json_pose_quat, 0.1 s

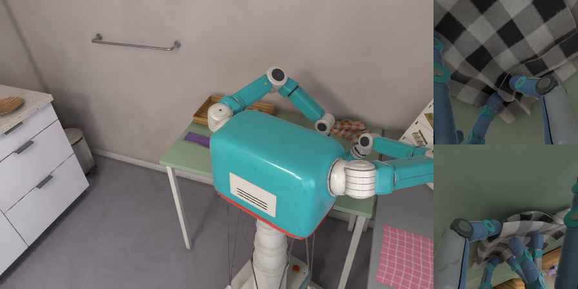R 380 -99 28, -18 45 -87, -45 75 48, 15, tips 0 -16 122, 90 0 114, 0 13 121, -87 0 115. L 403 -5 22, -2 -2 -100, -74 67 0, 15, tips 0 15 123, 89 0 115, 0 -14 122, -87 0 115. Base. Camera -735 -468 1095, 55 55 -62, 65 -75 -9
{"right": {"position": [0.380, -0.099, 0.028], "rotation": [0.030, 0.247, -0.936, -0.249], "gripper": 0.015, "thumb": [0.000, -0.016, 0.122], "index": [0.090, 0.000, 0.114], "middle": [0.000, 0.013, 0.121], "ring": [-0.087, 0.000, 0.115]}, "left": {"position": [0.403, -0.005, 0.022], "rotation": [0.013, 0.406, -0.914, 0.005], "gripper": 0.015, "thumb": [0.000, 0.015, 0.123], "index": [0.089, 0.000, 0.115], "middle": [0.000, -0.014, 0.122], "ring": [-0.087, 0.000, 0.115]}, "base": [0.000, 0.000, 0.000]}

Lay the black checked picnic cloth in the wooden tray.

{"right": {"gripper": 0.033, "thumb": [0.000, -0.023, 0.123], "index": [0.093, 0.000, 0.111], "middle": [0.000, 0.023, 0.123], "ring": [-0.096, 0.000, 0.108]}, "left": {"gripper": 0.035, "thumb": [0.000, 0.024, 0.123], "index": [0.096, 0.000, 0.108], "middle": [0.000, -0.024, 0.123], "ring": [-0.096, 0.000, 0.108]}}
